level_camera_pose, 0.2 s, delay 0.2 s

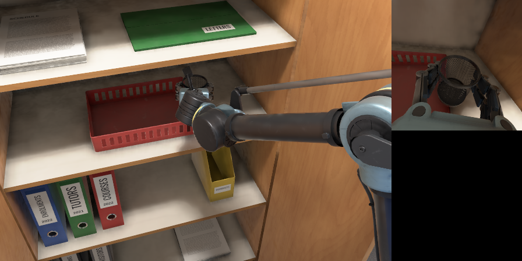R -1 699 1042, 2 38 93, 100 0 -2, 79. Camera 1638, 0 64 77, 100 0 0
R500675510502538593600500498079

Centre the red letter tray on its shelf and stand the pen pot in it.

R476677503482537591598500519070
